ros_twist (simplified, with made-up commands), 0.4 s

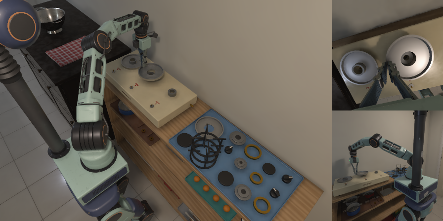R 552 385 142, -1 0 -100, -1 -100 0, 7. Base. Camera -72 -527 980, 43 49 -76, 75 -66 1

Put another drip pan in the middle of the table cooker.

twist: {linear: {x: 0.000, y: 0.002, z: -0.041}, angular: {x: 0.00, y: 0.00, z: 0.00}}
gripper: {position: 0.000}
cmd_vel: {linear: {x: 0.000, y: 0.000}, angular: {z: 0.000}}
